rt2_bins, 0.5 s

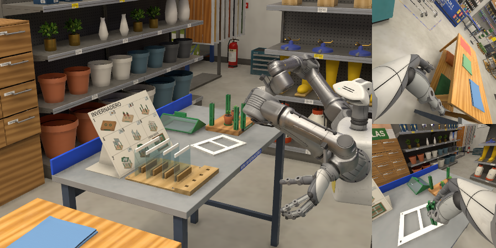R 549 -214 203, 61 24 -76, 36 -93 0, 5, tips 16 35 133, 18 64 135, 7 49 68, -11 46 60. L 283 545 157, 93 3 -36, 19 -88 43, 104, tips 9 10 133, 25 -112 135, 6 -113 135, -11 -113 131. Base. Camera 170 1956 865, 28 -91 -32, -96 -29 -1

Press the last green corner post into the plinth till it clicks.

0 126 32 125 127 128 86 255 129 128 128 128 128 128 128 128 128 128 128 128 128 128 128 128 128 128 0 128 128 128 128 128 128 128 128 128 128 128 128 128 128 128
